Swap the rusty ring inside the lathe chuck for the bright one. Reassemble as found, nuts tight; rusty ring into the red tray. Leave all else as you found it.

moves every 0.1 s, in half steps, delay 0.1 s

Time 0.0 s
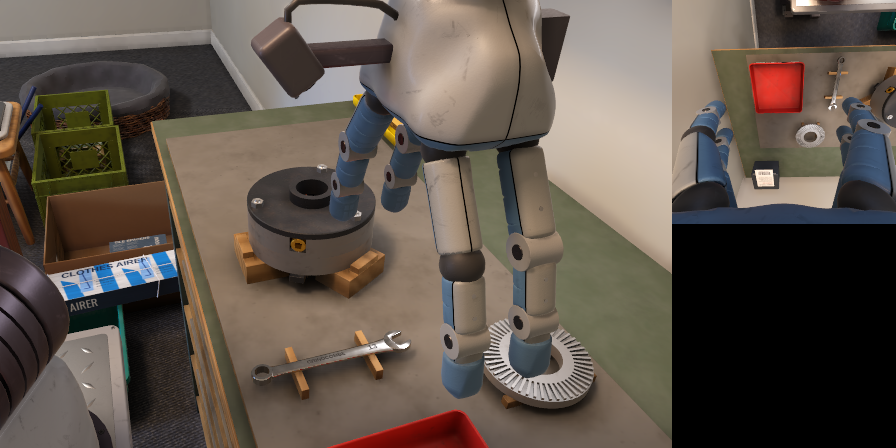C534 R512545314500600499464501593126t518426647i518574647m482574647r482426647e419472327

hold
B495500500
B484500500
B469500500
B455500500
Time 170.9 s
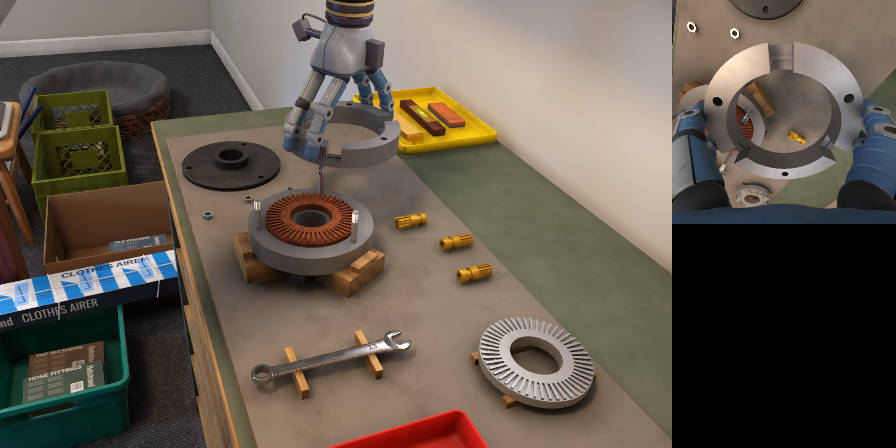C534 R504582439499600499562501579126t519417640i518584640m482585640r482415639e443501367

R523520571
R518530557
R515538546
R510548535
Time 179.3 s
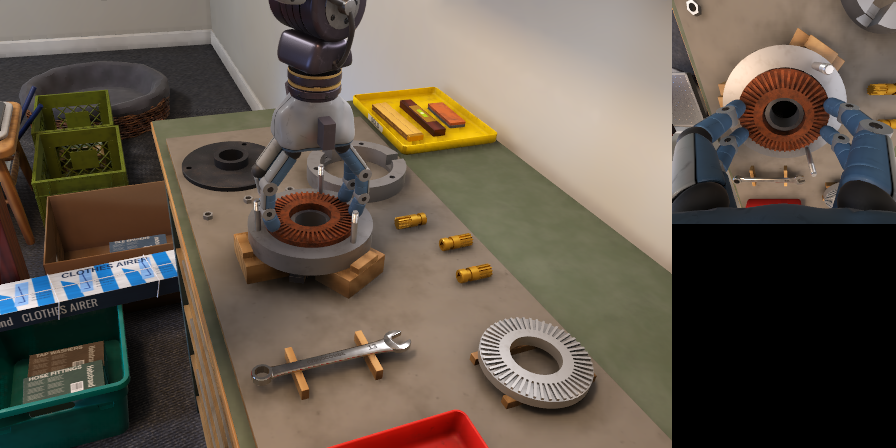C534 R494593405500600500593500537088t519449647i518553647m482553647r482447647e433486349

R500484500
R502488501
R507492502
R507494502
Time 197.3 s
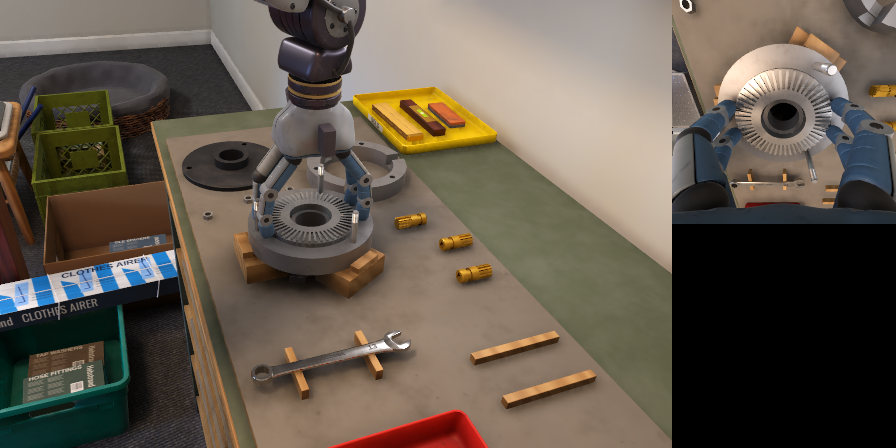C534 R494595405500600500593500537107t519438648i518561647m482561647r482437647e434486349

Rr500499500
R500500498500498500500t500495500i500504500m500504500r500496500
Ri500505500m500504500
Ri500504500m500504500
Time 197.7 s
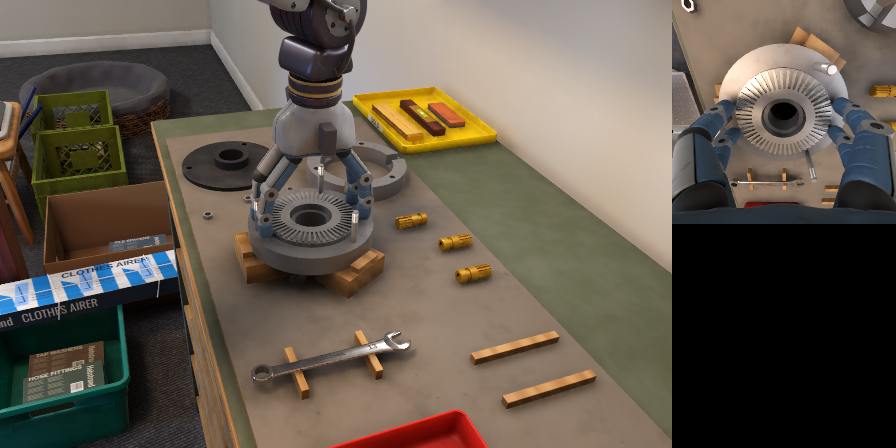C534 R494595405500600500592500538114t519434648i518564647m482564647r482435647e434486349

Rt500500499
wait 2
R500488502t500498500i500502500m500502500r500498500
R500472502t500494500i500505500m500506500r500494500
R502452508500498500500t500493499i500508498m500509498r500491498
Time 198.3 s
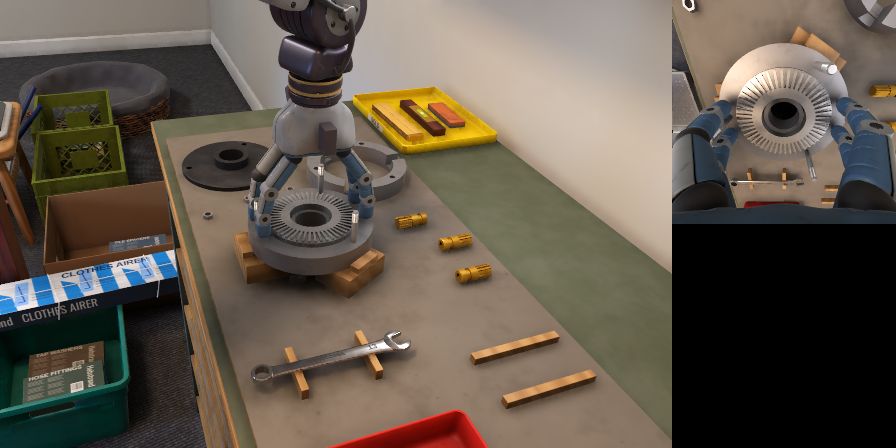C534 R494594405500600500592500538119t519433647i518567647m482567647r482433647e434486349

R504440518500494500500t500491497i500510496m500510496r500490496
R509446529498492500500t500488495i500511495m500510495r500490495
R513458538498490500500t500488493i500512493m500511493r500489493
R517474554500486500500t500487492i500512492m500512492r500488492
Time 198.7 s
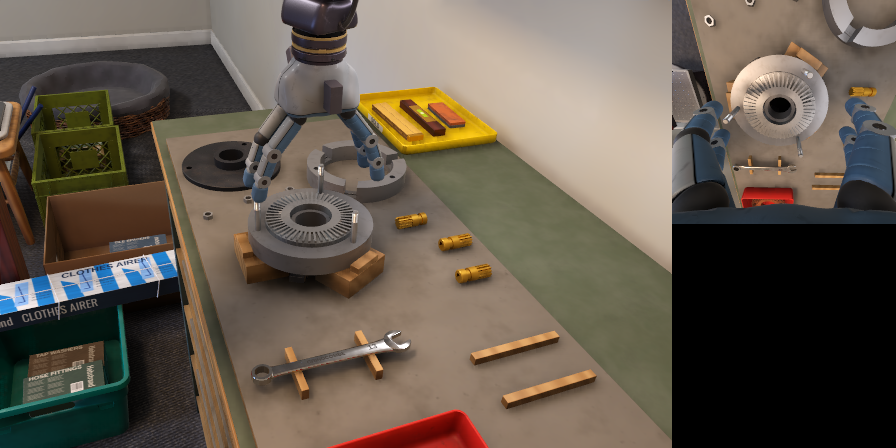C534 R495583409500600500591500541126t519422644i518578644m482578644r482422644e432485348

R521486569502482500500t500489492i500512492m500513492r500488492
R527502586500476500500t500488491i500513492m500513492r500487492
R530508600500472500500t500493494
R534514607500470500500
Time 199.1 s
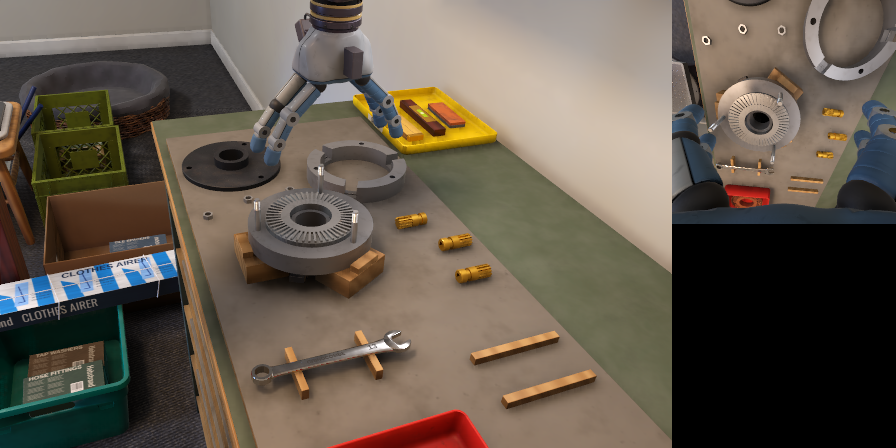C534 R500579423500600500584500554126t519407634i518592635m482592635r482408635e437492358

R533516605502472500500
R529522594502476500500
R523526579502478500500
R519536563502482500500
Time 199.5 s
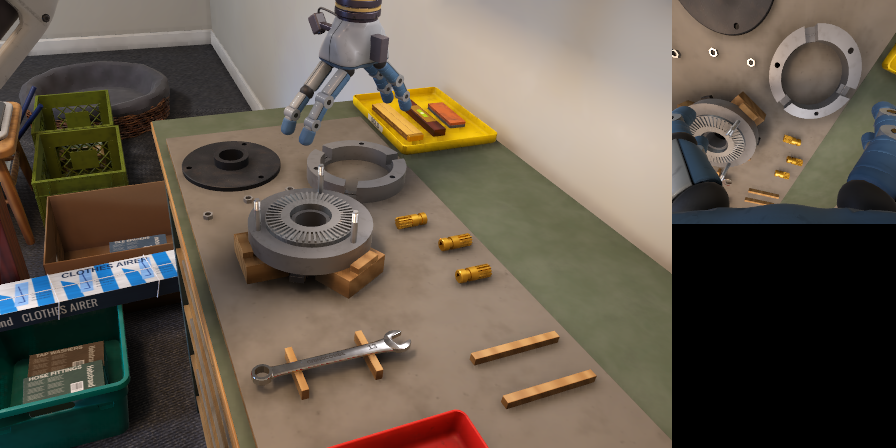C534 R507583446500600499571501570126t519403631i518597632m482597632r482403632e447510374

R516548548502488500500
R512560534500492500500
R508564523500494500500
R503554512502496500500
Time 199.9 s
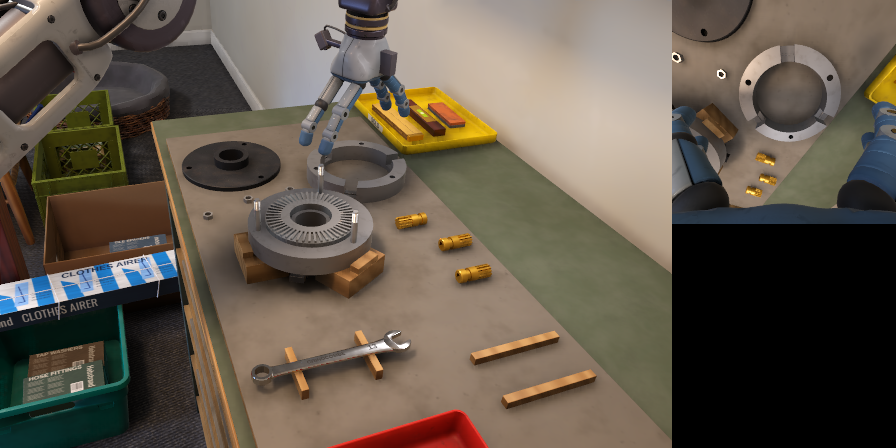C534 R510593457499600499564501577126t519403631i518597632m482597632r482403632e452525384

R501536504
R502518500
hold
R500498500
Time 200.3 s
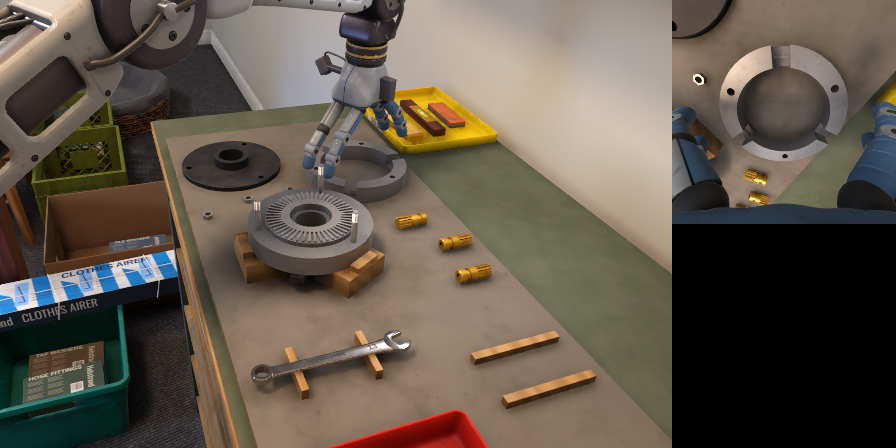C534 R511602458499600500562500578126t519403631i518597632m482597632r482403632e453528385

hold
hold
hold
R498510500
R498520500
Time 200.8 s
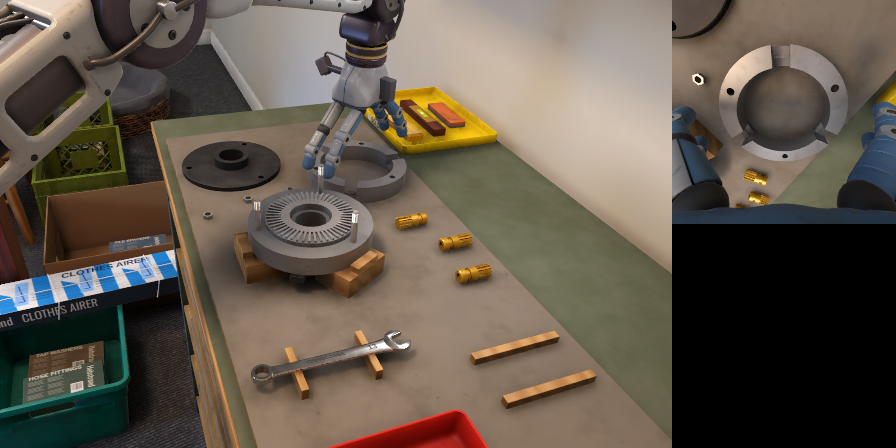C534 R511602459500600500562500578126t519403631i518597632m482597632r482403632e453528385

R498526500
R498528500
R498526500
R500520500t500504503m500498501r500502501
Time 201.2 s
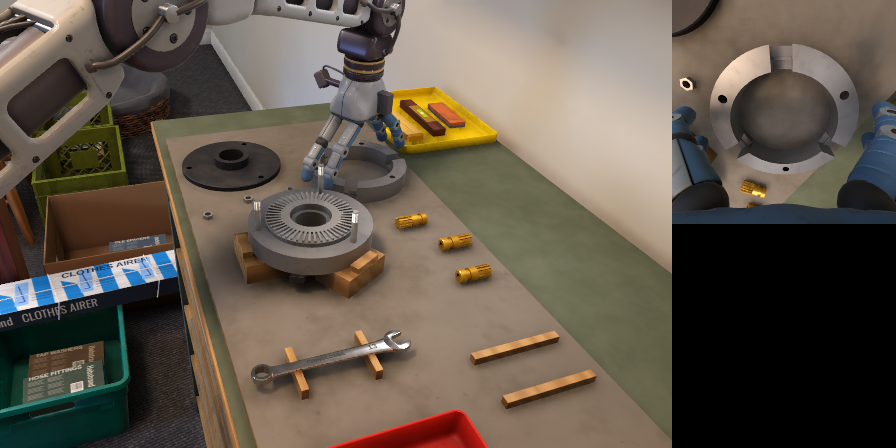C534 R510608459499600500562500578126t519403631i518597632m482597632r482403632e453529386

R502510500t500507506i500496502m500495503r500506503
R500504498500502500500t500510508i500492505m500491506r500509506
Rt500511508i500489507m500489507r500510507
R500500500t500511507i500489507m500489507r500511508
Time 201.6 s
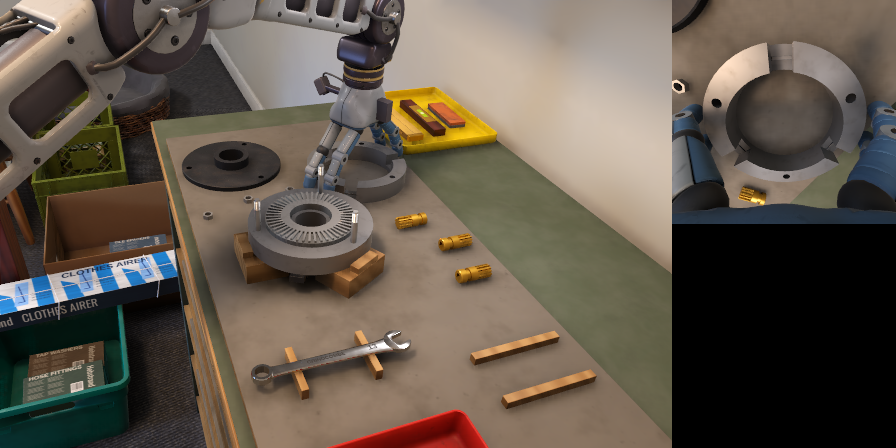C534 R510610458500600500563500578126t519411637i518592635m482591636r482409636e453530386

Rt500511507i500491506m500498501r500512508
Rt500503502i500493504m500493504r500507504
R500502500500498500500t499512505i500479509m500478509r500521508
Rt499521507i500463512m500462513r500534510
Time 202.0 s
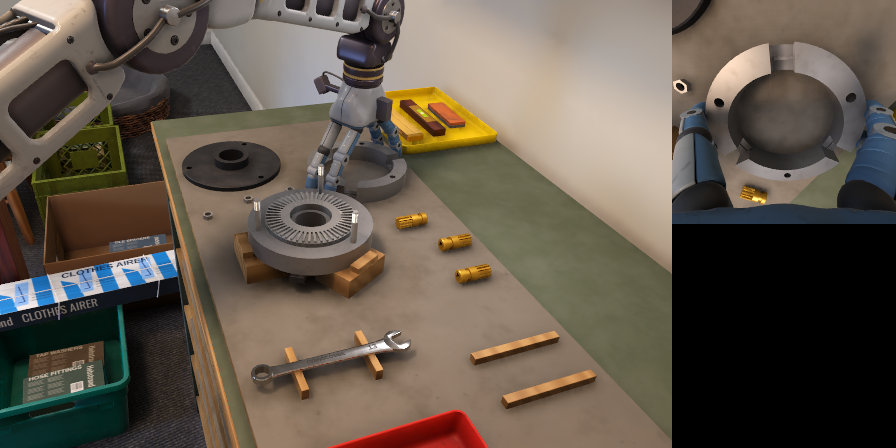C534 R510609458499600500563500578126t519415641i518589638m482589637r482413640e453530386

Rt500525507i500460511m500459512r500538510
Ri500461511
hold
R500502500498498500500i500463511
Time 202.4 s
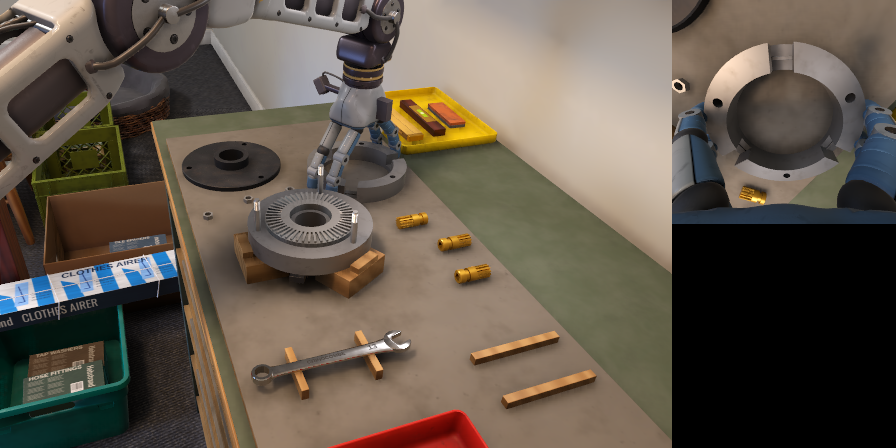C534 R510609459500600501562500578126t519418641i518585639m482586638r482416639e453529386

hold
hold
R500492500
R500480500
R500456498
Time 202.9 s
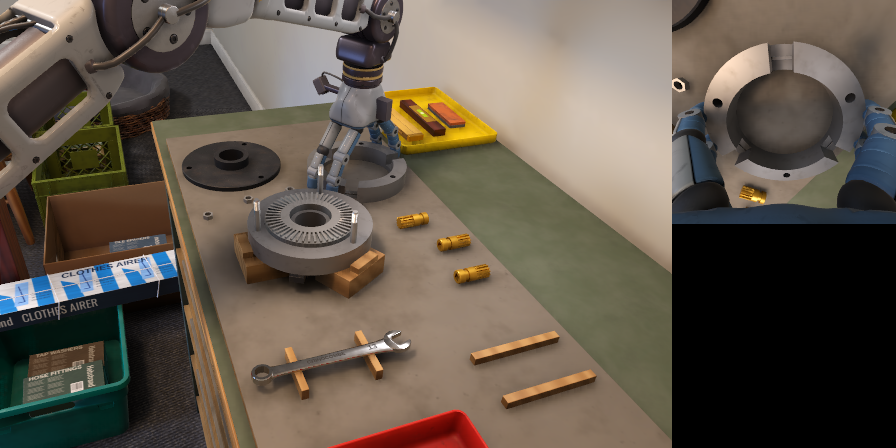C534 R510609459500600500562500579126t519418640i518585639m482586639r482416639e453529386

R499430494
R497414486
R492408477
R488416466
